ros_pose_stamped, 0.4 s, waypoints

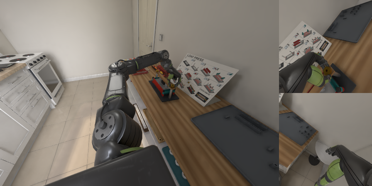R 279 -285 365, 0 0 -100, 100 0 0, 96, tips 15 -12 123, 21 106 124, 4 106 125, -12 107 122, -28 104 102. L 465 546 134, -1 1 -100, -91 41 1, 22, tips 16 -27 124, 24 -65 125, 6 -64 125, -10 -42 56, -22 -42 51. Base. Head 71 37. Camera 48 83 497, 26 75 -61, 94 -33 0
right_pose: {position: {x: 0.2795, y: -0.2852, z: 0.3655}, orientation: {x: 0.707, y: 0.707, z: -0.001, w: 0.000}}
right_gripper: {position: 0.0960}
right_thumb: {thumb_x: 0.0150, thumb_y: -0.0121, thumb_z: 0.1230}
right_index: {index_x: 0.0211, index_y: 0.1057, index_z: 0.1242}
right_middle: {middle_x: 0.0040, middle_y: 0.1064, middle_z: 0.1253}
right_ring: {ring_x: -0.0125, ring_y: 0.1068, ring_z: 0.1216}
right_little: {little_x: -0.0281, little_y: 0.1044, little_z: 0.1022}
left_pose: {position: {x: 0.4645, y: 0.5460, z: 0.1335}, orientation: {x: 0.542, y: -0.840, z: -0.005, w: 0.002}}
left_gripper: {position: 0.0220}
left_thumb: {thumb_x: 0.0157, thumb_y: -0.0274, thumb_z: 0.1243}
left_index: {index_x: 0.0242, index_y: -0.0649, index_z: 0.1253}
left_middle: {middle_x: 0.0062, middle_y: -0.0639, middle_z: 0.1249}
left_ring: {ring_x: -0.0097, ring_y: -0.0420, ring_z: 0.0561}
left_little: {little_x: -0.0219, little_y: -0.0417, little_z: 0.0510}
base: {forward: 0.0000, left: 0.0000, turn_left: 0.000}
head: {pan: 1.237, tilt: 0.649}

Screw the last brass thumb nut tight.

right_pose: {position: {x: 0.2803, y: -0.2853, z: 0.3653}, orientation: {x: 0.707, y: 0.707, z: -0.001, w: 0.000}}
right_thumb: {thumb_x: 0.0149, thumb_y: -0.0120, thumb_z: 0.1231}
right_index: {index_x: 0.0211, index_y: 0.1056, index_z: 0.1243}
right_middle: {middle_x: 0.0039, middle_y: 0.1063, middle_z: 0.1253}
right_ring: {ring_x: -0.0126, ring_y: 0.1067, ring_z: 0.1216}
right_little: {little_x: -0.0282, little_y: 0.1043, little_z: 0.1022}
left_pose: {position: {x: 0.4656, y: 0.5444, z: 0.1317}, orientation: {x: 0.281, y: -0.960, z: -0.009, w: 0.004}}
left_gripper: {position: 0.0075}
left_thumb: {thumb_x: 0.0170, thumb_y: -0.0448, thumb_z: 0.1192}
left_index: {index_x: 0.0228, index_y: -0.0574, index_z: 0.1233}
left_middle: {middle_x: 0.0061, middle_y: -0.0569, middle_z: 0.1222}
left_ring: {ring_x: -0.0098, ring_y: -0.0423, ring_z: 0.0558}
left_little: {little_x: -0.0216, little_y: -0.0416, little_z: 0.0512}
base: {forward: 0.0000, left: 0.0000, turn_left: 0.001}
